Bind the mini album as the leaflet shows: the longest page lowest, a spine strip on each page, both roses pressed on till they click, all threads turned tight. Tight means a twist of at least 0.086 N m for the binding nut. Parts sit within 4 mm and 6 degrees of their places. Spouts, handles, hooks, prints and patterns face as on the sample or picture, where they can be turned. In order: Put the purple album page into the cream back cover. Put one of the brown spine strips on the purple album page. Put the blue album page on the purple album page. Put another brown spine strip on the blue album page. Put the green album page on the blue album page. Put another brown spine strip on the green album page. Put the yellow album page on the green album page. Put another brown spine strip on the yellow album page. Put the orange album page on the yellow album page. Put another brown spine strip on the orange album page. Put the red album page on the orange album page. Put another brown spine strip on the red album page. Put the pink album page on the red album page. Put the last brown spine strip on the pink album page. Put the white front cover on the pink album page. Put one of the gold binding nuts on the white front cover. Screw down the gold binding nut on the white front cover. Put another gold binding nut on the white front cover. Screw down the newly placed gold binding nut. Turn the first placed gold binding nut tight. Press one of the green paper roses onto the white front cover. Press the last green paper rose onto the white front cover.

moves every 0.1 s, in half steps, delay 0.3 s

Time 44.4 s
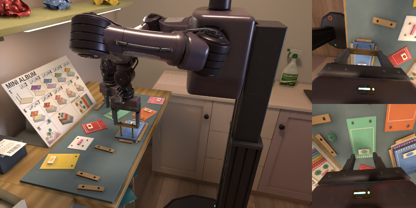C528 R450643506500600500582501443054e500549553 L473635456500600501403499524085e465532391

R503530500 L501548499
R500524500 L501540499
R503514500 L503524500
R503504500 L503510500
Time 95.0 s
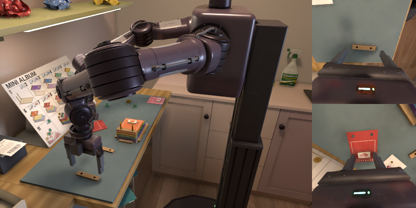C528 R428651479500600500550500414054e489552511 L445643401500600500594500467100e485538350

R504498501
R504498501500500500474
hold
hold
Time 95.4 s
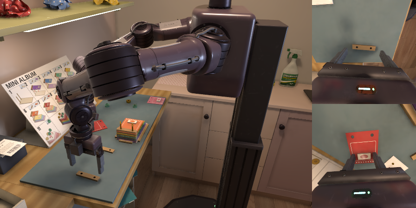C528 R428652479500600500550500414054e489553511 L445643401500600500594500467100e485538350

hold
hold
hold
hold
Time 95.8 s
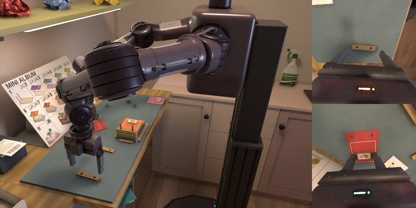C528 R428652478500600500550500414048e489553510 L445643401500600500594500467100e485538350

hold
R504484501
R504466501499496501500
R506438503500480500500
R507418504500460500500
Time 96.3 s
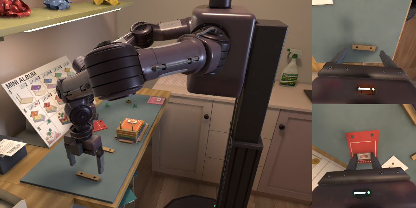C528 R428651478500600500550500414039e489552511 L445643401500600500594500467100e485538350

R504410501500434500500
R504418501500412500500e503430494
R504442501501402499500
R506466503501398499500
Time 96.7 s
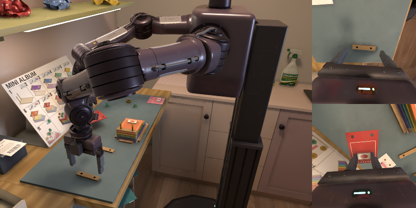C528 R428635479500600500574500433039e488540516 L445643401500600500594500467100e485538350

R504486501500396500500
R503496503500396500500
R503498503500396500500e500500492
R504498501500396500500e499510496
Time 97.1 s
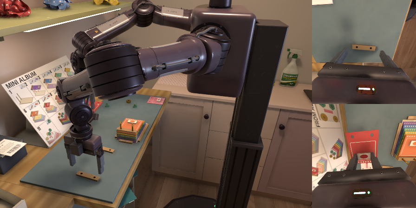C528 R428626478500600501600500495039e489531515 L445643401500600500594500467100e485538350

R506498503500396500500e499508496
R507498501500396500500
R524498499500396500500e503486506
R547498493500396500500e504484521
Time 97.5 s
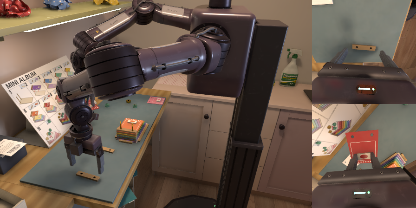C528 R428626479500600501566499575039e489529515 L445643401500600500594500467100e485538350

R576498489499396499500e510468530
R602498486499396499500
R616498483500396500500
R623500479500396500500
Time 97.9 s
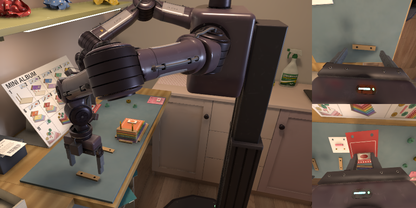C528 R437626477500600500492499600039e491523520 L445643401500600500594500467100e485538350

R620500479499398499500
R612500482500404497500e518458493
R586500487501424499500
R559500492500446500500
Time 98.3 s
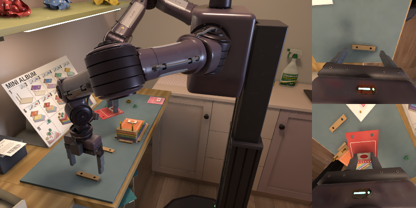C528 R460626473499600500429499571039e495514524 L445643401500600500594500467100e485538350

R533502496499472499500
R513508501499490499500
R504510501
R501506501
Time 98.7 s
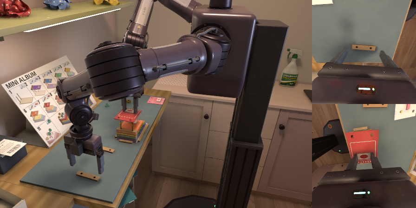C528 R477626470499600500404499526039e498506523 L445643401500600500594500467100e485538350

R501502501
hold
hold
hold
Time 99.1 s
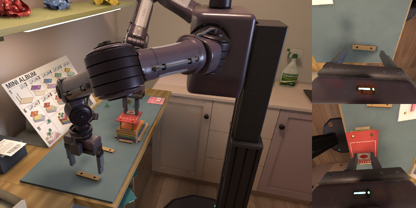C528 R477628470500600500403500524039e498507522 L445643401500600500594500467100e485538350

hold
hold
hold
R501498501
hold
R501500501
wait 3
R504502501
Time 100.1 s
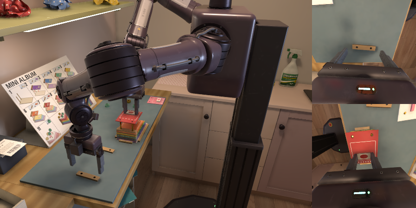C528 R477628470500600500403500525039e497507522 L445643401500600500594500467100e485538350

R504512501
R503522503
R501522501
R503518500
R504510501
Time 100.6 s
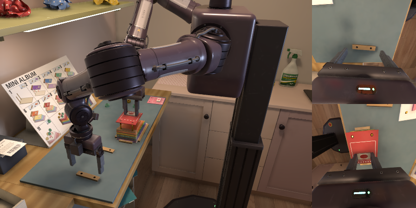C528 R477631470500600500403500525039e496509522 L445643401500600500594500467100e485538350

R503504503
hold
hold
hold
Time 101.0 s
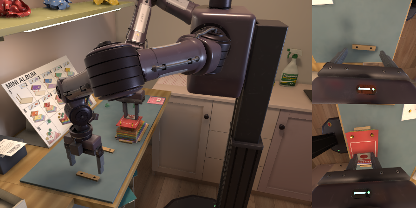C528 R477634470500600500403500524039e495511521 L445643401500600500594500467100e485538350

R503506500 L503504500
R503514500 L503512500
R501518501 L501522501
R501516501 L501532501
R504510501 L501532501
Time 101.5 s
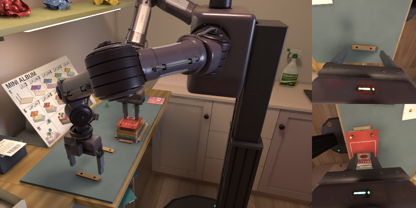C528 R477635470500600500403500525039e495512521 L445644401500600500594500467100e485538350

L504526501
L504514501
L504504501
L501500501
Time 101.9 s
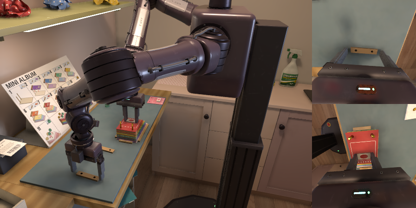C528 R477638470500600500403500525039e494514520 L445651401500600500594500467100e483541351

R501498501500500500510 L501498501500500500474
L501498501
hold
hold
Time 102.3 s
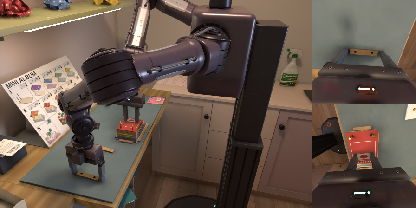C528 R477638470500600500403500525039e494514520 L446653401500600500594500467100e483542352

hold
hold
hold
hold
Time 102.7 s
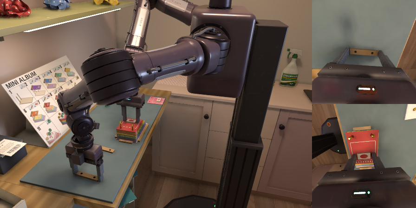C528 R477638470500600500403500525049e494514520 L445653401500600500594500467086e483542352

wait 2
R503488503 L501484501
R506480506500502500505 L503464503
R511484520500508500500 L510438513
R518492541500518500500 L518416527e504468499
R528496571500532500500 L530404555500498500500e496462507
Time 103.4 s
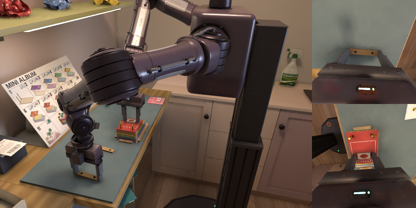C528 R477637470500600500403500525049e495513521 L445650401500600500594500467085e484540351

R538498595500546500500e523504591 L541404581500496500500
R545500610500558500500e535534629 L552422598497496500500
R547500617500566500500e555562654 L558442609499496499500e453460566
R547500617500568500500e579576656 L559466613499494499500e449460585
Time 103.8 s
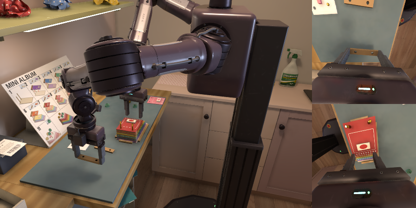C528 R480635479500600500408500538054e497511529 L449634407500600501595501468085e485535350

R548502616500570500500e605580641 L558488612500492500500e448476595
R548504616500572500500e623574620 L558498606e453492598
R548510619503570500500e634560595 L554498599501496499500e460498596
R548518619503568500500 L544500578501496499500e473496583
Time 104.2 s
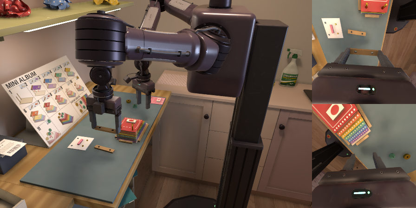C528 R490635504500600500436500577054e509522561 L460621431500600500596500471085e476526364

R545524613500566500500e637542549 L531500554e489480565
R541524600500556500500e623540530 L517502528501498501500e494486537
R538524586501544499500 L506506508e497498517
R523516559503530500500 L501508499
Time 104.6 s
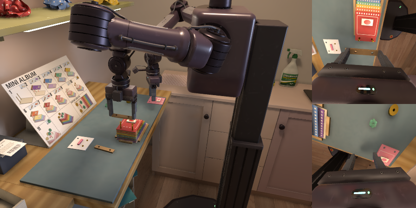C528 R500638530500600500484500599054e539536583 L471621452500600499597500475085e467525384

R514508534503516500500 L499508496
R506502514500508500500
R503500503500502500500
L503500497
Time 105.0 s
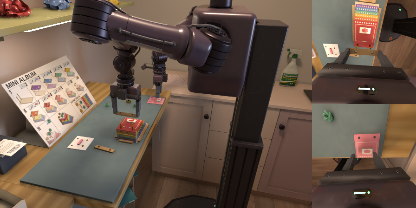C528 R508643551500600500521500598054e563542588 L474623457499600500597500475085e466523390

L503500497
hold
hold
R500498497 L501498496
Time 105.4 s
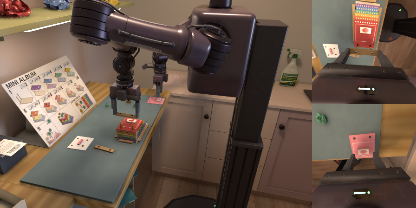C528 R508643552500600500522500597054e564542588 L473623456500600500597500475085e466523390

R500498494 L500500494
L500500494
hold
hold
L501504499
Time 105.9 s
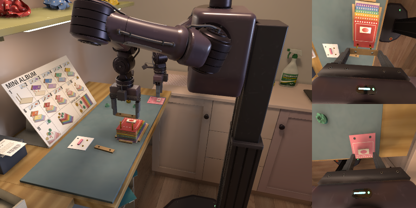C528 R508643551500600500522500597054e564542588 L473623456500600500597500475085e466523389

L501512499
L503524497
L503534497
L503538497
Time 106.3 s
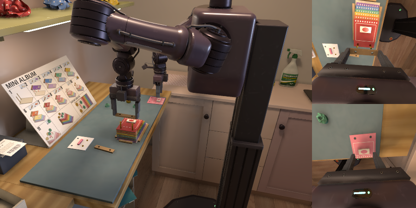C528 R508643551500600500522500597054e564542588 L473624456500600500597500475085e466524390

L501536499
L501526499
L501514499
hold
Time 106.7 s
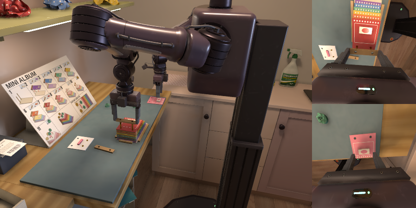C528 R508643551500600500522500597054e564542588 L473631456500600500597500475085e465528391

hold
hold
R500504497 L501506496500502500500
R501512499 L501514496
